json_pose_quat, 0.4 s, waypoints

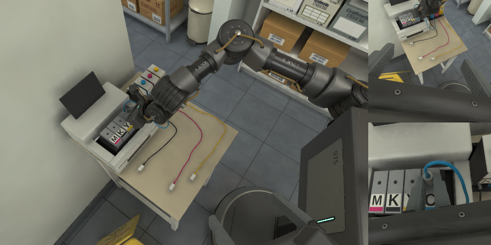R 739 -146 136, 71 -13 -69, -17 -98 0, 14. L 348 149 489, 53 -59 -61, -81 -57 -14, 110. Camera 446 241 902, 10 -47 -88, -96 -27 4
{"right": {"position": [0.739, -0.146, 0.136], "rotation": [0.034, 0.916, -0.080, 0.392], "gripper": 0.014}, "left": {"position": [0.348, 0.149, 0.489], "rotation": [0.146, 0.783, -0.438, 0.417], "gripper": 0.110}}

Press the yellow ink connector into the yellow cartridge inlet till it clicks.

{"right": {"position": [0.738, -0.145, 0.137], "rotation": [0.030, 0.915, -0.085, 0.393], "gripper": 0.029}, "left": {"position": [0.348, 0.148, 0.489]}}
